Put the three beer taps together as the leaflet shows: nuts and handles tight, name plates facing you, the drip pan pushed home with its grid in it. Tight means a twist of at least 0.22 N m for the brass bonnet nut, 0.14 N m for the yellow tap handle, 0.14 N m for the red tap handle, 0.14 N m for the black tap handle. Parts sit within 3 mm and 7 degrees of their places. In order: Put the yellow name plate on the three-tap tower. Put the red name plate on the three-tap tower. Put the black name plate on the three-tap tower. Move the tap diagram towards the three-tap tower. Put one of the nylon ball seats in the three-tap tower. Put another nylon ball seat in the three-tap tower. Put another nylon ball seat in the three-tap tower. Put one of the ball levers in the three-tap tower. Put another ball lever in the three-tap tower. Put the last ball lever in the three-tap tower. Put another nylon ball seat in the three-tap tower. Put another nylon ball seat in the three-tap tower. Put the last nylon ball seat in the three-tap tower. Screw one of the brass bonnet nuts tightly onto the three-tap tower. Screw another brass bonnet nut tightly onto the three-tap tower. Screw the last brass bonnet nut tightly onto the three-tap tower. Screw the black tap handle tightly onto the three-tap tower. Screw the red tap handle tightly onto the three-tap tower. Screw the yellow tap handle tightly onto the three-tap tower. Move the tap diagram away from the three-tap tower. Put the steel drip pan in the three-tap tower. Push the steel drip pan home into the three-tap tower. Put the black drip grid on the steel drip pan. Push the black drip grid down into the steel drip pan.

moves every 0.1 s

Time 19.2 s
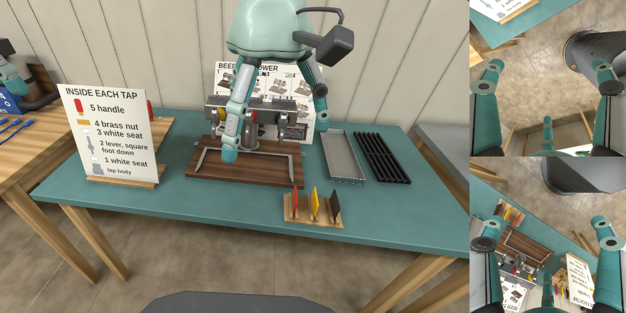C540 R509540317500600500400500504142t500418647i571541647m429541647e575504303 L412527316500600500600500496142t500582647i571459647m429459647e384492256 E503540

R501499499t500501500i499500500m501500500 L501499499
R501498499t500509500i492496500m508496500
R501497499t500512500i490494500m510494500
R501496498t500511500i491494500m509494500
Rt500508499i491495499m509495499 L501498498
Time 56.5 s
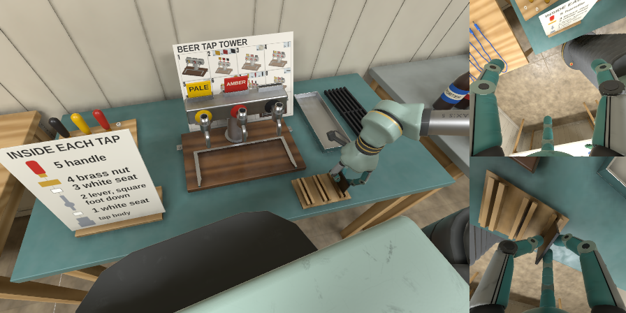C554 R582647337500600500597500522017t500484646i515509647m486508647e630554298 L384522277500600500593500536142t500582647i571459647m429459647e382487211 E479554

Rt500505500i496497500m505497500
Rt500505500i495498500m505497500
Rt500500499i495498500m501499499
Rt500499500i495497500
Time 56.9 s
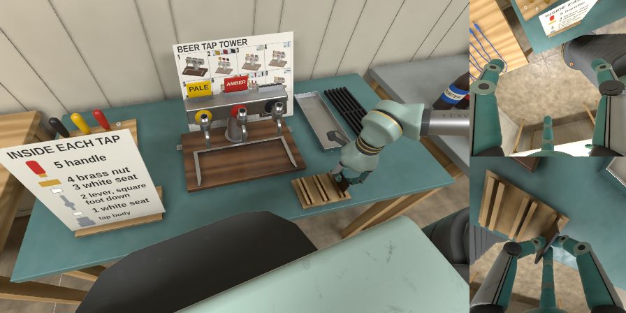C554 R582647336500600500597500522008t500488647i511507647m490506648e630554298 L384522277500600500593500536142t500582647i571459647m429459647e382487211 E479554

Ri495496500
R499492499i495496500
R499479500500501500500t500504498i495497497m504497498
R495462504500507500500t500511495i488492491m513493493
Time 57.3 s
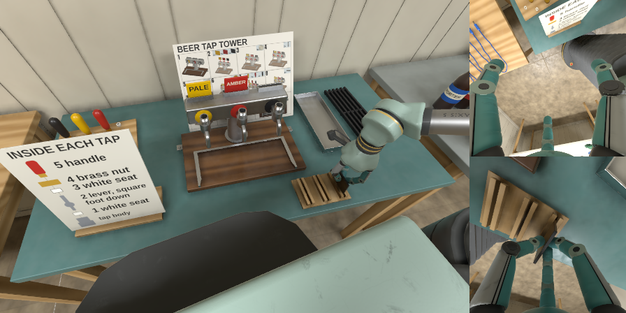C554 R582647336500600500597500522007t500486647i507505648m490506646e630554297 L384522277500600500593500536142t500582647i571459647m429459647e382487211 E479554

R489448511500516500500t500518490i481488484m520489486
R481440519500525500500t500519490i480487484m521488485
R474439526500530499500t500518490
R468441532500533499500i480487484
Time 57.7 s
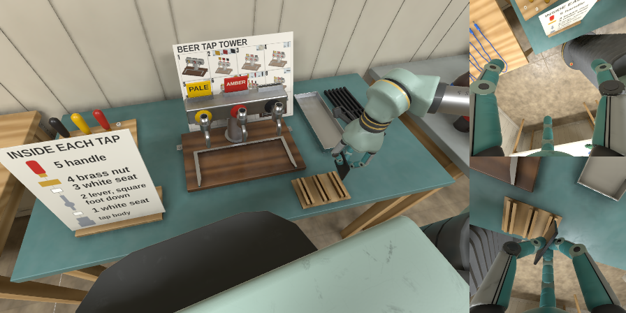C554 R578631341499600500600501505001t500488646i505504646m494504645e630551298 L384522277500600500593500536142t500582647i571459647m429459647e382487211 E479554

R465445536500534499500
R462448539500534500500e470479543
R461450541500534500500
R459452542500534500500
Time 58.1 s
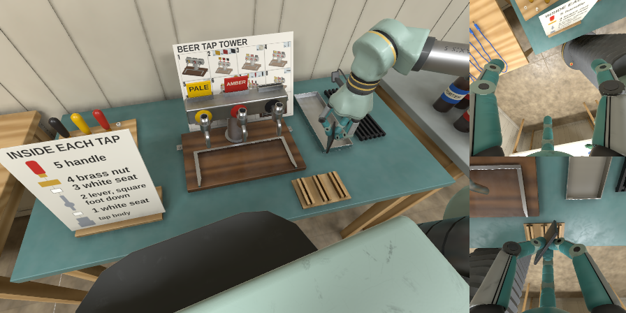C554 R568614352500600500595500469001t500488646i505504646m494504645e621546311 L384522277500600500593500536142t500582647i571459647m429459647e382487211 E479554

R458455543500534500500
R457457544500534500500
R456459546500534500500
R455461547500534500500
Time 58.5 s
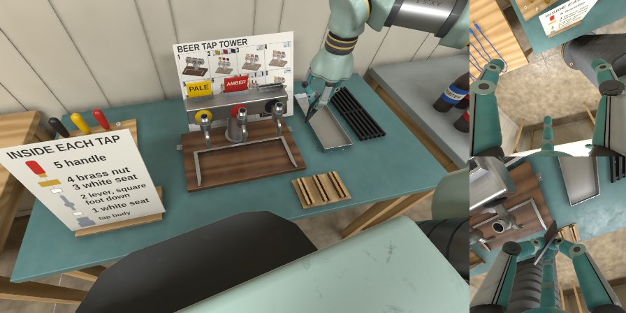C554 R555601366500600500577500436001t500488646i505504646m494504645e608539324 L384522277500600500593500536142t500582647i571459647m429459647e382486211 E479554

R454464547501534500500
R453467548501534500500
R453471549501534500500
R456479546501530500500
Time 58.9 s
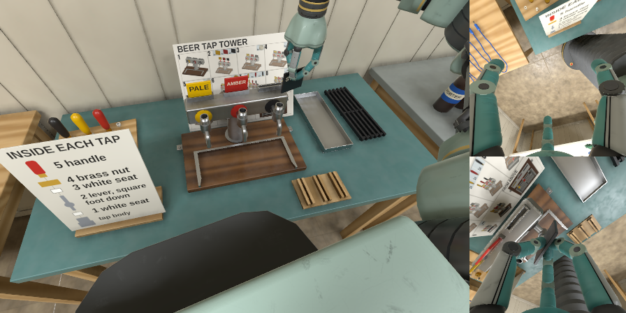C554 R538589383500600500544499410001t500488646i505504646m494504645e589533335 L384522277500600500593500536142t500582647i571459647m429459647e382487210 E479554

R462491539501524500500
R472504528501516500500
R483516517
R493519508
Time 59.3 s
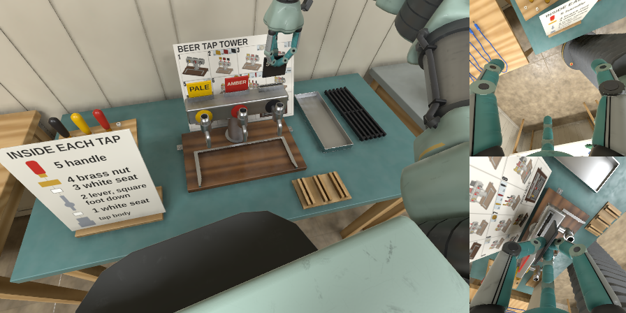C554 R528588394500600500523500403001t500488646i505504646m494504645e574533340 L385522277500600500593500536142t500582647i571459647m429459647e383487210 E479554

hold
hold
hold
hold
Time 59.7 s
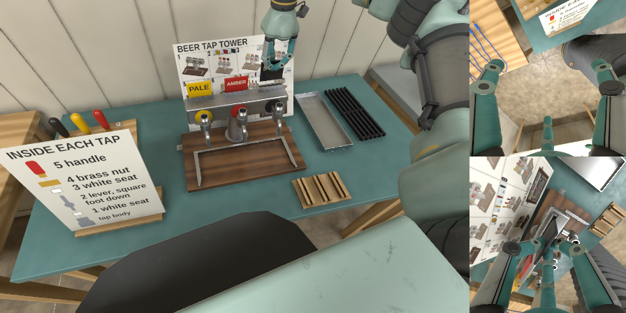C554 R527592395500600500523500403001t500488646i505504646m494504645e573535341 L385521277500600500593500536142t500582647i571459647m429459647e382487210 E479554

R500499498
R501500498500500501500
R503502498500501506500
R505505498499501512500
R505509498500501513500
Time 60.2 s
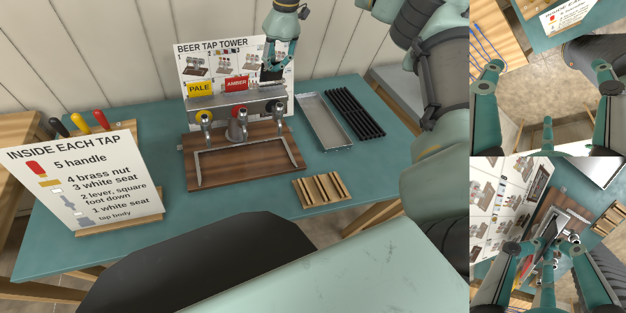C554 R528593395495600500522501402001t500488646i505504646m494504645e576537341 L385522277500600500593500536142t500582647i571459647m429459647e383487210 E479554

R505512498500500510500
R506511499500500506500
R507507500
R505503500501500499500
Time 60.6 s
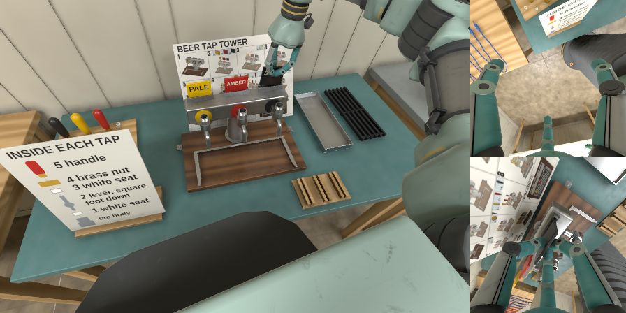C554 R529596395486599499522502402001t500488646i505504646m494504645e581541340 L385521277500600500593500536142t500582647i571459647m429459647e382487210 E479554

R502502499501500495500
R498502498502500491500
R495502497502500490500
R495505497502500491500
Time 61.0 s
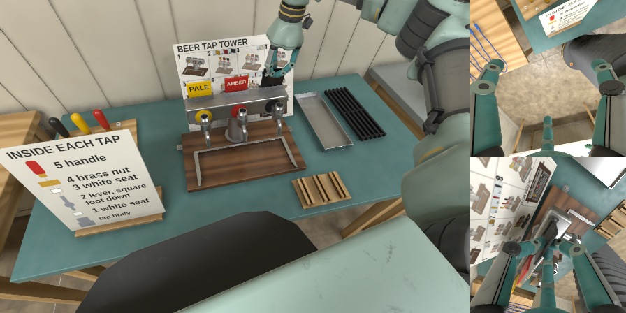C554 R529598395493600501522503402001t500488646i505504646m494504645e579540340 L385522277500600500593500536142t500582647i571459647m429459647e382487210 E479554

R495507498
R497507498
hold
hold
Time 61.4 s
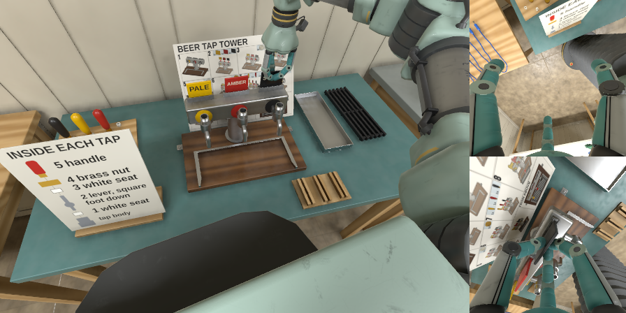C554 R528600395498600502522502402001t500488646i505504646m494504645e577540341 L385522277500600500593500536142t500582647i571459647m429459647e383487210 E479554

hold
hold
hold
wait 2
R501498498
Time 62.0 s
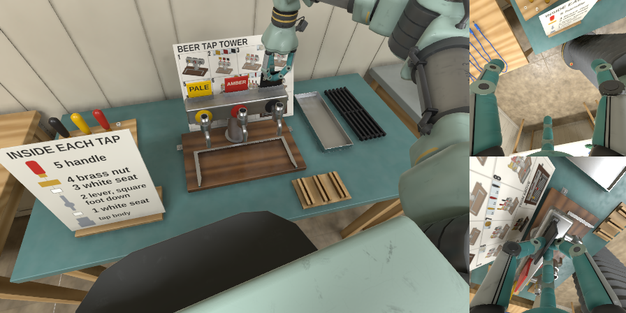C554 R528600395498600502522503402001t500488646i505504646m494504645e577540341 L385522277500600500593500536142t500582647i571459647m429459647e383487210 E479554

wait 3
Rt500513493i484490489m515491490
Rt500505498i494497497m505497497
R501499499t500499500i501500500m499500500
Rt500498500i502501500m498501500
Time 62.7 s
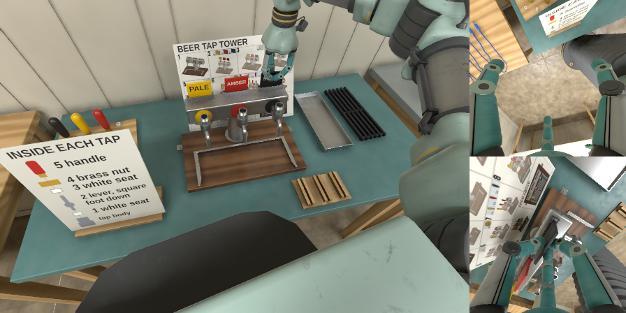C554 R528600394498600502522503402003t500487647i505505646m493505645e577540341 L385522277500600500593500536142t500582647i571459647m429459647e383487210 E479554

Rt500497499i503501499m498501499
Rt500496499i503502499m497502499
Rt500492500i509505500m493504501
Rt500495501i509504501m492504502
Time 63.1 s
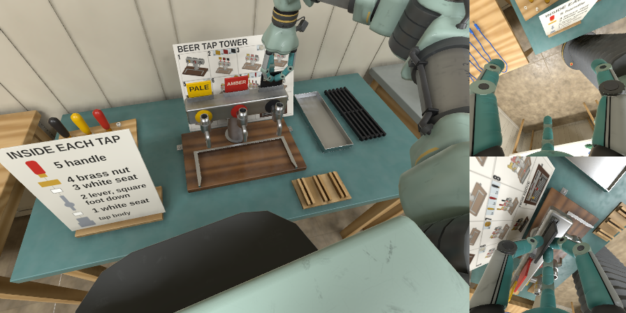C554 R528600395498600502522502402012t500482646i509507645m490507645e577540341 L385522277500600500593500536142t500582647i571459647m429459647e383487210 E479554

Rt500498501
hold
R500496498 Lt500496500i496502500m504502500
R500486498i501501500 L501497499t500488500i489506500m511506500
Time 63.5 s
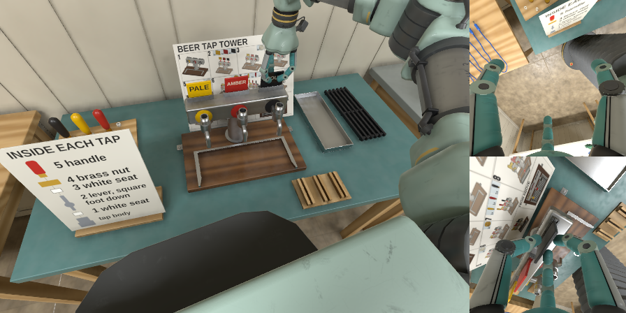C554 R528600395498600502522502402022t500480647i516510647m484510646e577540341 L385522277500600500593500536142t500581647i570459647m430459647e383487210 E479554

R500474497m499500500 L501496499t500488500i490506500m510506500
R500462490 Lt500490500i491506500m509506500
R501456479 Lt500493500i491506500m509506500
R500455463 Lt500495500i490506500m510505500
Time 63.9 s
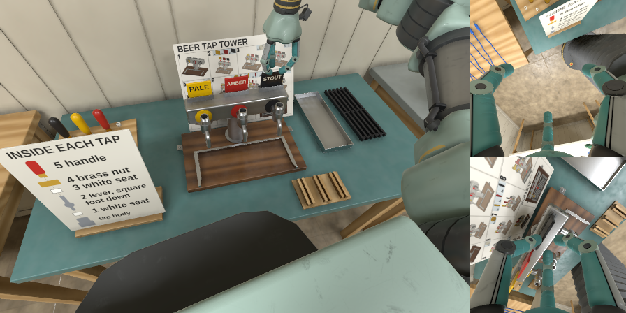C554 R528591392498600502522503402023t500480647i517510647m483510646e578535340 L385521277500600500593500536117t500567647i558467647m442467647e383486210 E479554

R500459449499500499500 Lt500495500i490505500m510505500
R500464439 Lt500494500i490505500m510505500
R500469433 Lt500493500i490505500m510506500
R500474431498500499500 Lt500492500i490506500m510506500
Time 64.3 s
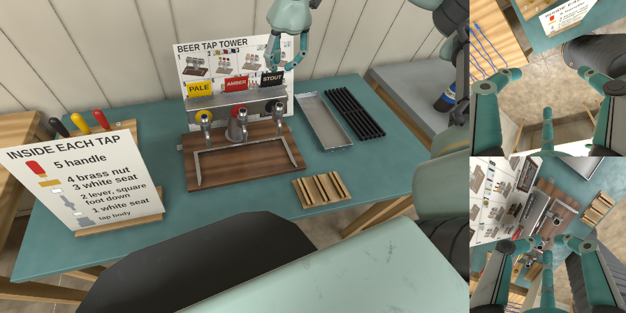C554 R528579376499600502522502402023t500480647i517510647m483510646e587529335 L385521277500600500593500536094t500560647i546473647m454473647e383486211 E479554

R500477429 Lt500492500i490506500m510506500
R500480428 Lt500491500i490506500m510506500
R500482430 Lt500491500i496503500m504503500
R500485438 Lt500491500i496503500m504503500
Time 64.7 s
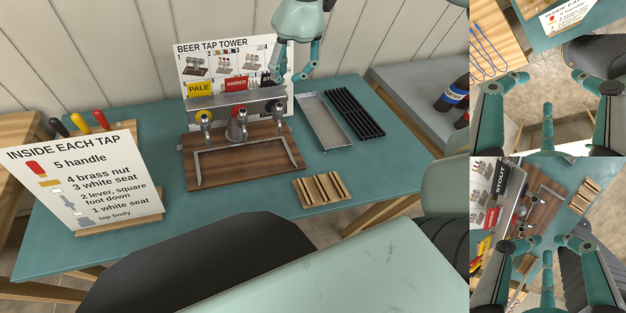C554 R528572354499600501522502402023t500480647i517510647m483510646e594526331 L385521277500600500593500536071t500550647i535480647m465480647e383486211 E479554

R500489449498500499500 Lt500489500
R500493467 Lt500493499i488506497m512507497
Lt500497500i499500500m501500500
Lt500494499i494503499m506503499
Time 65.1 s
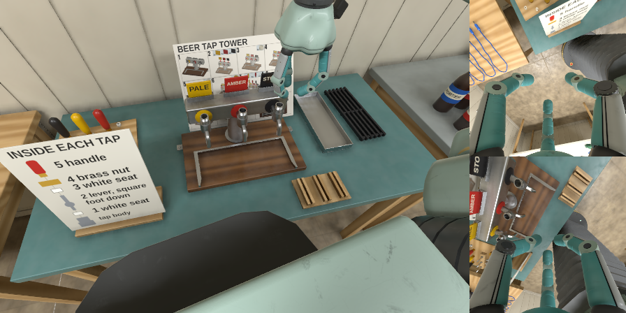C554 R528569341500600500522500402023t500480647i517510647m483510646e595525330 L385521277500600500593500536054t500540646i528483646m472484646e383486211 E479554

Lt500498500i504498501m496497501
hold
hold
Lm498499500
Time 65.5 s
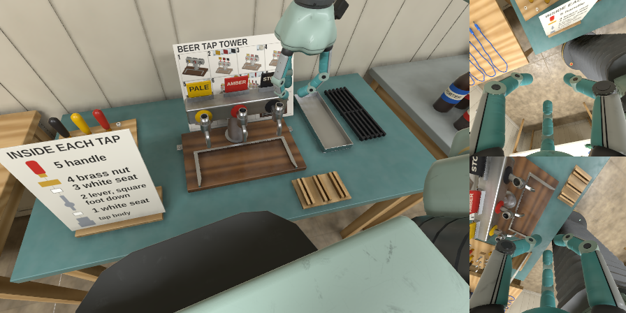C554 R528569341500600500522500402023t500480647i517510647m483510646e595525329 L385521277500600500593500536058t500538646i532482647m468482647e383486211 E479554

hold
L501498497
hold
L501498497
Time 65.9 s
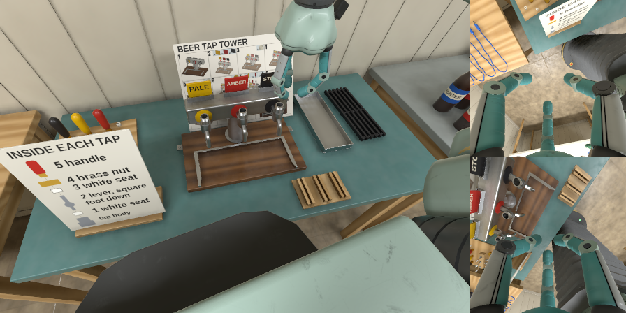C554 R528569341500600500522500402023t500480647i517510647m483510646e595525330 L385521277500600500593500536059t500538646i532482647m468481646e383486211 E479554

hold
L501498498
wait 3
L500499497500499500500
L498498495501497500500
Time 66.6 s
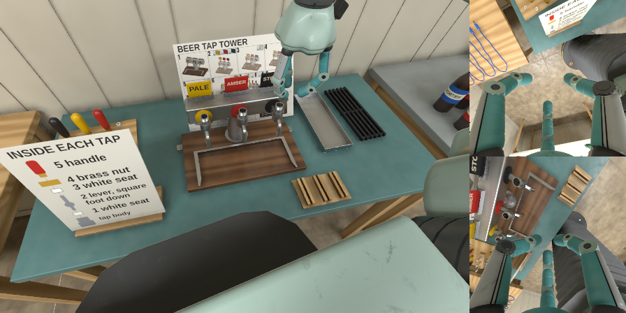C554 R528569341500600500522500402023t500480647i517510647m483510646e595525330 L385520277500600500593500536059t500538646i532482647m468481646e383486210 E479554

L495498492502494500500
L493497488503491500500
L490497484503488499500
L488497480504485499500
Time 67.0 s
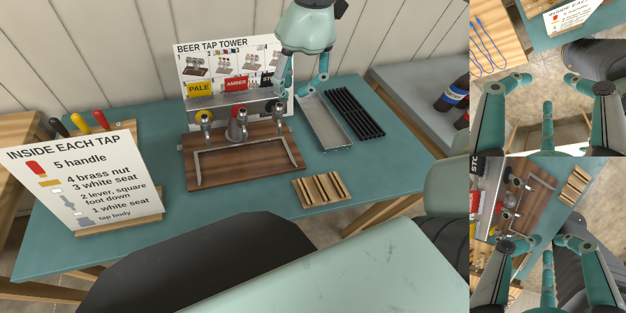C554 R528569341500600500522500402023t500480647i517510647m483510646e595525329 L383520274500600502591499542059t500538646i532482647m468481646e382487207 E479554

L486498477504482498500
L485499474505479498500
L483500472506477497500
L483502470506475496500
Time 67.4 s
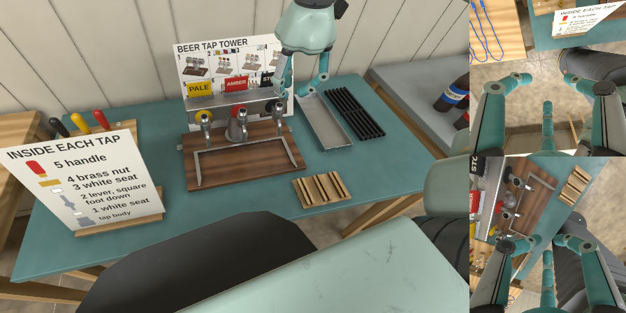C554 R528569341500600500522500402023t500480647i517510647m483510646e595525330 L378520267502600508579494561059t500538646i532482647m468481646e380492198 E479554

L482505469506473495500e491522468
L482508468506471494500e491526468
L483510469507469492500e490530468
L484514470507469491500e488536470
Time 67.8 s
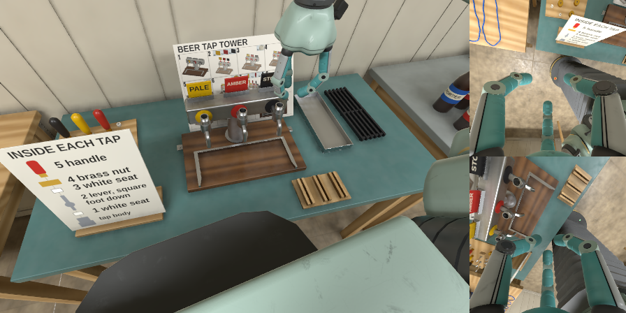C554 R528570341500600500522500402023t500480647i517510647m483510646e595525330 L372522258504599516556484582059t500538646i532482647m468481646e377500188 E479554

L486516473507468489500e487540473
L487520477507468488500e486544477
R501499499 L490522481506468486500
L493524487506469485500
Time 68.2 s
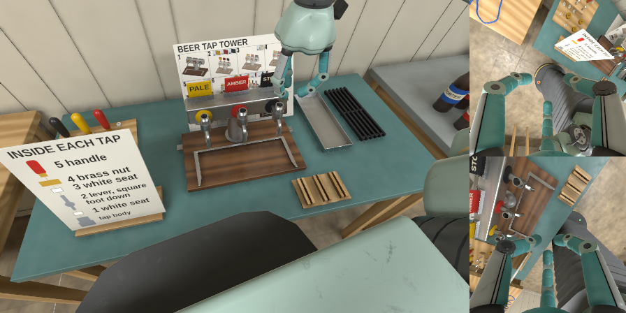C554 R528569341500600500522500402023t500480647i517510647m483510646e595525330 L368527251508596525526473593059t500538646i532482647m468481646e373514179 E479554

L496524493505470484500
L499524500505471484500e483550502
L502523506504472483500e484547508
L506521513503473483500
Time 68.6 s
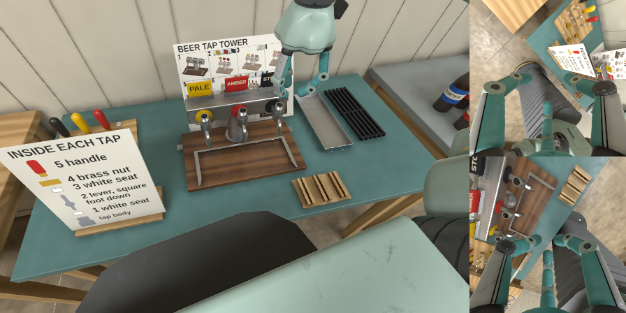C554 R528569341500600500522500402023t500480647i517510647m483510646e596525330 L367536250516592537485465593059t500538646i532482647m468481646e367531178 E479554

L510518519502475483500
L514514525501477483500
Re499500500 L518510530501479484500e484534539
L522506534500481485500e487530545
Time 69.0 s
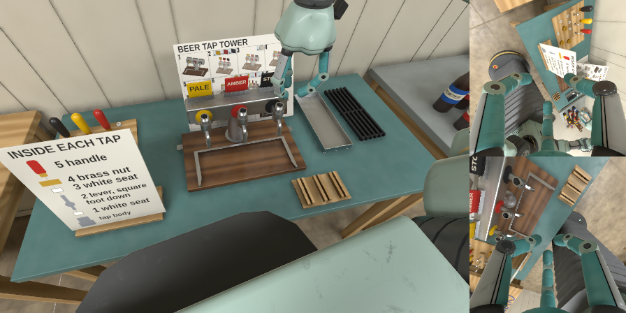C554 R528570341500600500522500402023t500480647i517510647m483510646e596525330 L370541257522587544455469584059t500538646i532482647m468481646e362544187 E479554

Re500499500 L526503538499484487500e486523553
Re500499500 L529500542497487489500e488515558
Re500499500 L532500546496492492500e491507562
Re499499500 L534502548494498496500e494500563
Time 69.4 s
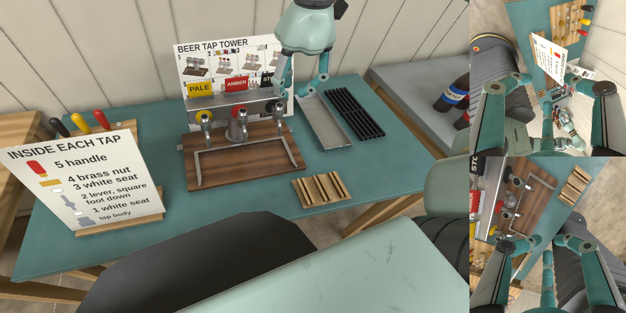C554 R528570341500600500522500402023t500480647i517510647m483510646e596525330 L378543270526585546439478576059t500538646i532482647m468481646e358550203 E479554

Re500499500 L534505547492504499500e498494562
L532508545491509503500e501489557
Re499499500 L529510540491512505500e503486552
L527511536491513507500e505484546
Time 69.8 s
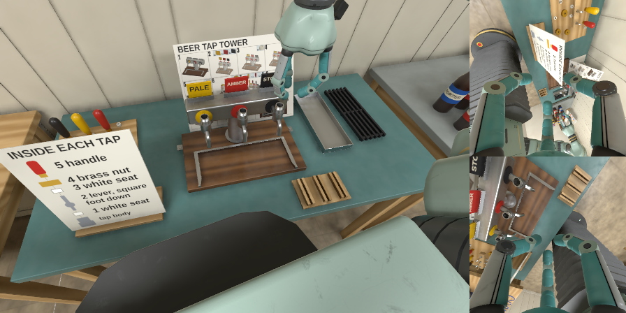C554 R528570341500600500522500402023t500480647i517510647m483510646e596524329 L388545284528589536444485582059t500538646i532482647m468481646e357547221 E479554

L526512532490513508500e507483544
L524512529490513509500e508480539
L522511526491512509500
L520510523491511510500
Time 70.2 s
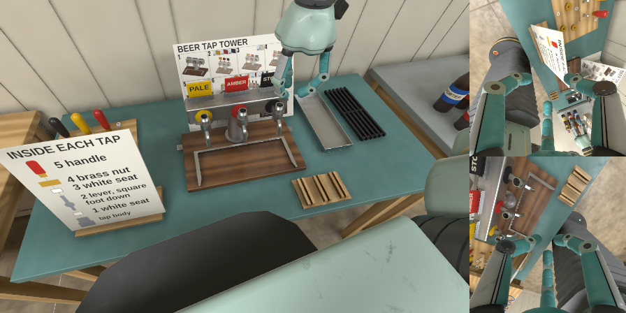C554 R528569341500600500522500402023t500480647i517510647m483510646e596524329 L394549293525594523456490589059t500538646i532482647m468481646e360541234 E479554

L518509520492510510500
L516508517492508510500e511479527
L513506514493507510500
L511505512494506510500
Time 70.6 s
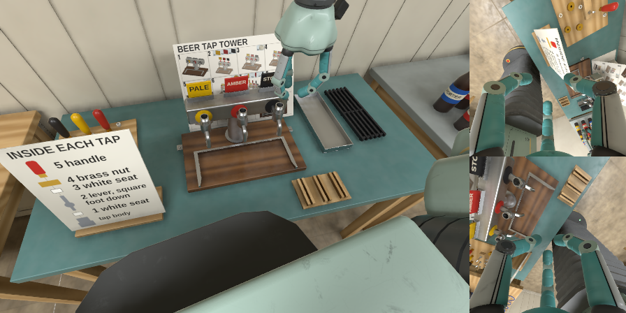C554 R528570341500600500522500402023t500480647i517510647m483510646e596524329 L400553300515598510468495595059t500538646i532482647m468481646e363534243 E479554

L509504510494506509500
L507504508495505508500
L506502507495504507500
L504502505496503507500e509485512
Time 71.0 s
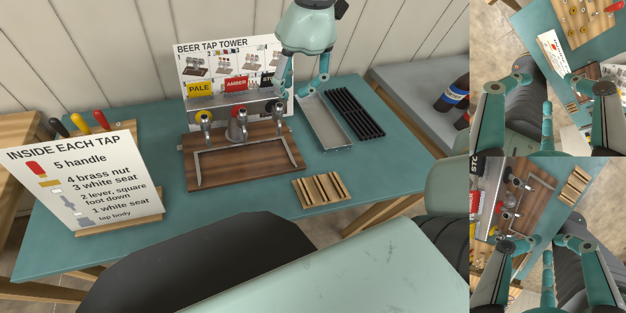C554 R528570341500600500522500402023t500480647i517510647m483510646e596524329 L402554303506600503474498596059t500538646i532482647m468481646e366529248 E479554

L503501504497503506500e507487508
L502501502498502505500e506489506
L502500501
hold
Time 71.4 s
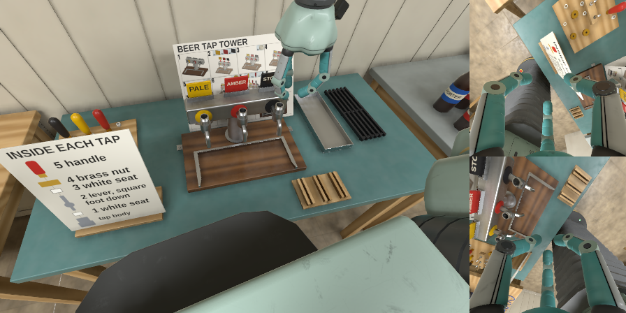C554 R528569341500600500522500402023t500480647i517510647m483510646e596524329 L402555304501600500476500597059t500538646i532482647m468481646e368525250 E479554

hold
hold
L504507506498500500500
L508515515495500499500e508501518
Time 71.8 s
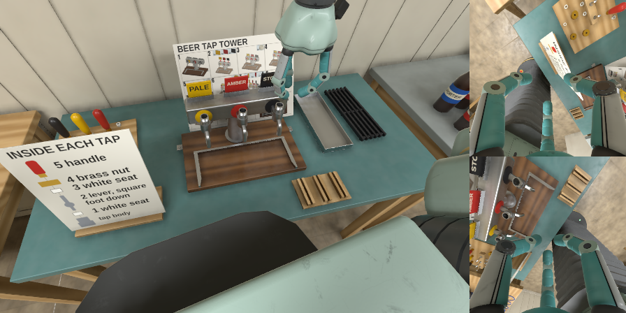C554 R528569341500600500522500402023t500480647i517510647m483510646e596524329 L403556305500600499476501597059t500538646i532482647m468481646e368525251 E479554

L513526525492500498500
L517533533490500498500
L519538537488500497500
L519539537488500497500
